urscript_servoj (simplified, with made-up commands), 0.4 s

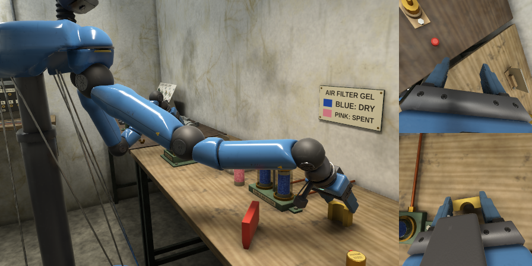R joints 51 56 41 37 -76 -64, 628 -689 58, 66 11 -75, 17 -99 0, 59. L joints 17 14 124 0 -103 -146, 549 362 84, 55 17 -82, 69 -65 33, 66. Torso joints 586. Base. Camera -24 -1248 451, 39 89 -23, 91 -41 -5
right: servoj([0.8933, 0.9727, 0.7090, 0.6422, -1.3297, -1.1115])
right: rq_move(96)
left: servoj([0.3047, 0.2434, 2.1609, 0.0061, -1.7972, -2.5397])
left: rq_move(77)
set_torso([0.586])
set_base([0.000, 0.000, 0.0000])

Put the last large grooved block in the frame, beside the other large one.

right: servoj([0.8930, 0.9725, 0.7470, 0.6368, -1.3596, -1.0884])
right: rq_move(123)
left: servoj([0.3056, 0.2428, 2.1611, 0.0070, -1.7968, -2.5401])
set_base([0.000, 0.000, 0.0002])
